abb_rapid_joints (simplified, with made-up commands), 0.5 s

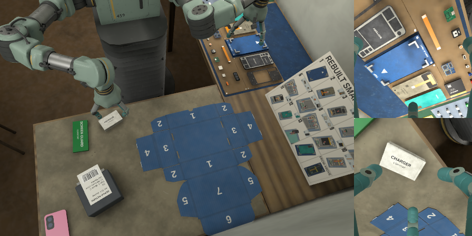R joints 109 32 -100 92 -109 109 95, 522 -161 947, 0 0 -100, -32 95 0, 84, tips 0 -56 147, 41 23 147, -41 23 147. L joints 105 -6 74 114 26 124 115, 324 467 1001, 0 0 -100, 0 -100 0, 142, tips 0 82 147, 71 -41 147, -71 -41 147. Torso joints 255. Base. Camera 963 -97 1769, -38 18 -91, 28 96 7
T_ROB_R: MoveAbsJ [108.6,32.0,-99.6,92.5,-109.5,109.1,95.3], v10, fine, tool0;
T_ROB_R: g_MoveTo 84.5;
T_ROB_R: Set_thumb [0.0,-56.4,147.3];
T_ROB_R: Set_index [40.9,23.4,146.5];
T_ROB_R: Set_middle [-40.9,23.4,146.5];
T_ROB_L: MoveAbsJ [104.8,-6.5,73.8,113.8,25.7,124.3,115.3], v10, fine, tool0;
T_ROB_L: g_MoveTo 142.1;
T_ROB_L: Set_thumb [0.0,82.0,146.6];
T_ROB_L: Set_index [71.1,-41.1,146.5];
T_ROB_L: Set_middle [-71.1,-41.0,146.5];
Set_torso [254.5];
Set_base [0.0,0.0,0.0];

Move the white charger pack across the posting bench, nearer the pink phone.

T_ROB_R: MoveAbsJ [105.4,35.9,-101.7,91.6,-111.0,105.5,89.0], v150, fine, tool0;
T_ROB_R: g_MoveTo 96.1;
T_ROB_R: Set_thumb [0.0,-56.4,146.3];
T_ROB_R: Set_index [49.0,28.4,146.5];
T_ROB_R: Set_middle [-48.9,28.4,146.5];
Set_base [-0.1,0.1,0.0];
